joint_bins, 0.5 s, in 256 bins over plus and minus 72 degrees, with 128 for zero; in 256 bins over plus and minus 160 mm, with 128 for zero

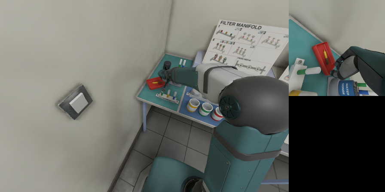R joints -32 20 108 3 -32, 576 319 88, 40 -13 -91, 53 84 11, 8, tips 16 30 124, 16 64 126, 6 43 74. Torso joints 472. Base. Camera 9 206 616, 57 27 -78, 43 -90 0

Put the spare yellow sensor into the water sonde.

126 103 171 86 74 21 128 128 128 128 128 128 128 128 128 128 128 128 128
